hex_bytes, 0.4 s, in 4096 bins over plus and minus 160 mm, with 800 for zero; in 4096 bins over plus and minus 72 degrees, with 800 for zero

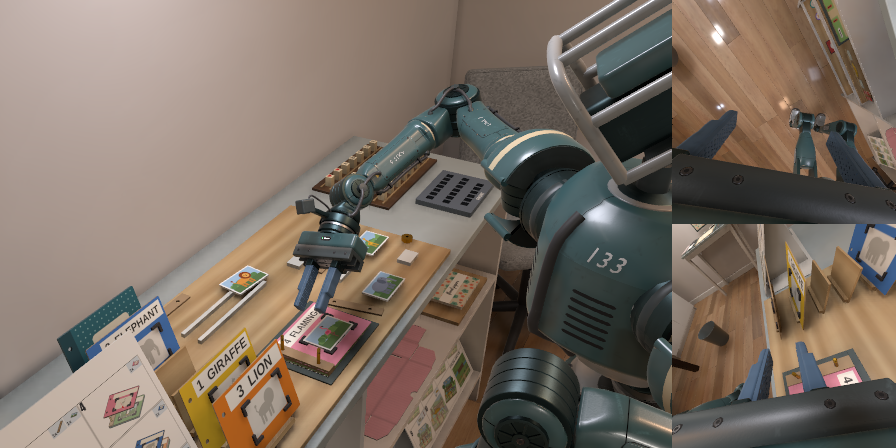R -23 691 958, -31 54 -78, -83 25 50, 30. L 141 562 377, 0 100 0, -28 0 96, 110. Base. Camera 827, 1 49 87, 100 -2 0

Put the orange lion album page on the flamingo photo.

8ED7D889385196E849BAE800800800800800800000800800800
